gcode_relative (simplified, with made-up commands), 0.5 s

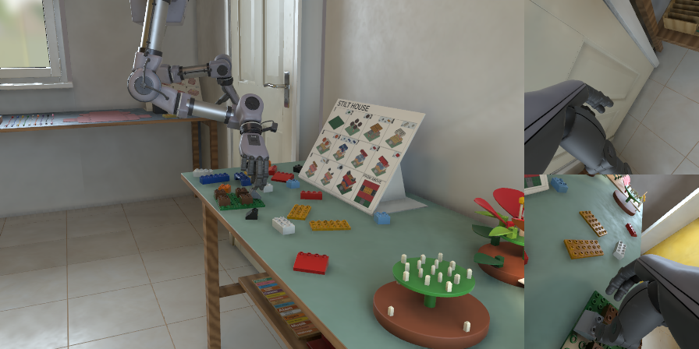R 265 -411 61, -12 0 -99, 15 -99 -2, 44, tips 15 17 124, 23 76 125, 5 76 125, -11 40 66, -27 38 59. L 218 358 152, -47 26 -85, -88 -3 48, 96, tips 15 12 123, 26 -105 124, 5 -106 125, -16 -106 122, -39 -101 104. Base. Camera 107 -1673 428, 13 96 -26, 99 -14 0

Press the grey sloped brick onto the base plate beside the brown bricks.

T1 G91 G1 X-2.7 Y-11.1 Z-11.2 A-0.1 B-6.4 C0.0 S43.9
